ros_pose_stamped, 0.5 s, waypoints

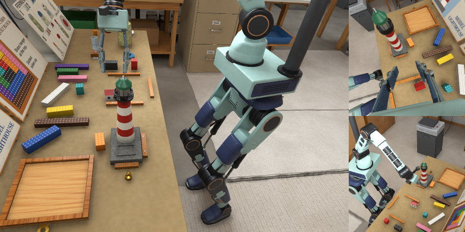R 531 -37 197, 12 47 -87, 97 -24 0, 60. Camera 643 755 644, -32 -70 -64, -94 34 9
pose: {position: {x: 0.5313, y: -0.0370, z: 0.1971}, orientation: {x: -0.763, y: -0.596, z: -0.199, w: 0.152}}
gripper: {position: 0.0597}

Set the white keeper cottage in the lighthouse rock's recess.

pose: {position: {x: 0.5371, y: -0.1229, z: 0.0764}, orientation: {x: -0.714, y: -0.660, z: -0.174, w: 0.155}}
gripper: {position: 0.0698}
